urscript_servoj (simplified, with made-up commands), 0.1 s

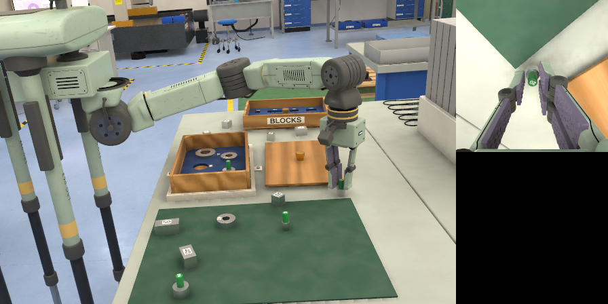R joints -13 103 86 68 79 98 74, 802 -231 891, 0 0 -100, -76 64 0, 19. Torso joints 577. Base. Camera 604 -1160 1357, -5 92 -38, 100 3 -8
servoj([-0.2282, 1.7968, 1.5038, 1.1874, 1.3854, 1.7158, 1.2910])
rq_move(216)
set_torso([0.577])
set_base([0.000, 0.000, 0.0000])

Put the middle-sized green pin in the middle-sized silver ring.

servoj([-0.2282, 1.7957, 1.5042, 1.1879, 1.3861, 1.7146, 1.2905])
rq_move(239)
set_base([0.000, 0.000, -0.0001])
